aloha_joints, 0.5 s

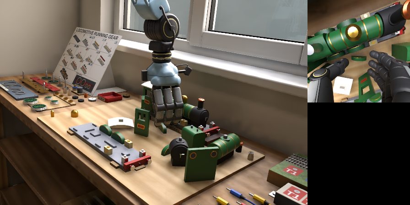R joints -3 42 2 104 -6 30 109, 740 37 65, 8 -3 -100, -17 -99 2, 57, tips 0 -41 176, 30 39 178, 0 39 178, -30 39 178. Torso joints 477. Camera 260 -745 397, 47 83 -30, 88 -47 7
[-0.045, 0.733, 0.030, 1.816, -0.110, 0.518, 1.900, 0.37, 0.000, -0.041, 0.176, 0.030, 0.039, 0.178, 0.000, 0.039, 0.178, -0.030, 0.039, 0.178, 0.477]

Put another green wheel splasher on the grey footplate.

[-0.047, 0.766, 0.025, 1.812, -0.109, 0.488, 1.897, 0.38, 0.000, -0.041, 0.176, 0.030, 0.039, 0.178, 0.000, 0.039, 0.179, -0.030, 0.040, 0.178, 0.477]
